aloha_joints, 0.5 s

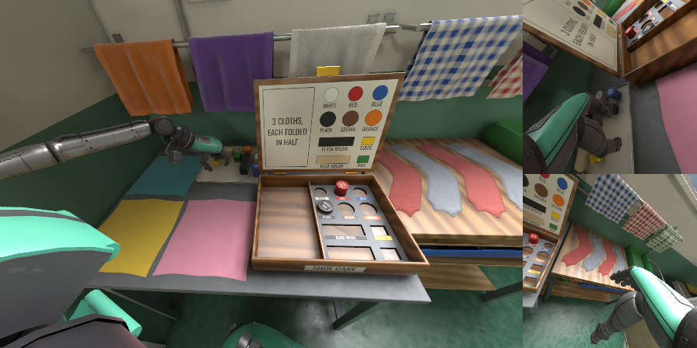R joints 50 113 -18 122 105 -68 24, 404 -377 339, 0 0 -100, 100 0 0, 96, tips 15 -12 123, 21 106 124, 4 106 125, -13 107 122, -28 104 102. L joints 76 91 -78 103 106 -42 -43, 492 406 100, 15 9 -98, -73 68 -5, 26, tips 15 -19 124, 15 -76 126, 6 -43 74, -10 -40 66, -21 -39 59. Torso joints 233. Base. Head 26 35. Camera 138 38 491, 65 36 -67, 43 -90 -6
[1.323, 1.582, -1.363, 1.798, 1.855, -0.735, -0.749, 0.27, 0.015, -0.019, 0.124, 0.015, -0.076, 0.126, 0.006, -0.043, 0.074, -0.010, -0.040, 0.066, -0.021, -0.039, 0.059, 0.879, 1.976, -0.310, 2.127, 1.826, -1.195, 0.425, 1.00, 0.015, -0.012, 0.123, 0.021, 0.106, 0.124, 0.004, 0.106, 0.125, -0.013, 0.107, 0.122, -0.028, 0.104, 0.102, 0.233, 0.000, 0.000, 0.000, 0.451, 0.619]

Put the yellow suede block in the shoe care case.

[1.391, 1.332, -1.405, 1.216, 2.152, -0.941, -1.285, 0.27, 0.015, -0.018, 0.124, 0.015, -0.075, 0.126, 0.006, -0.044, 0.074, -0.010, -0.040, 0.066, -0.022, -0.039, 0.059, 0.879, 1.976, -0.310, 2.126, 1.826, -1.196, 0.424, 1.00, 0.015, -0.012, 0.123, 0.021, 0.106, 0.124, 0.004, 0.106, 0.125, -0.013, 0.107, 0.122, -0.028, 0.104, 0.102, 0.233, 0.000, 0.000, 0.001, 0.450, 0.619]
